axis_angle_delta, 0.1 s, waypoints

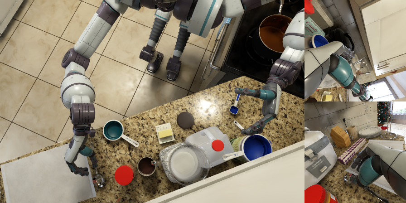R 950 -9 116, 38 60 -70, 85 -53 1, 23, tips 22 36 153, 33 79 155, 9 80 154. L 530 447 338, 57 -80 16, -82 -56 11, 119, tips 21 14 152, 30 -130 154, 6 -130 154. Camera 786 212 1101, -20 -9 -98, -40 92 0

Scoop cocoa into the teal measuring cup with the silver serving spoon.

right position: 7.6 6.1 -3.9; rotation: -0.82 0.57 -0.09 11.9; gripper: 2.4; thumb: 0.0 -0.1 0.0; index: 0.0 0.1 0.0; middle: 0.0 0.0 0.0
left position: 0.0 0.0 0.0
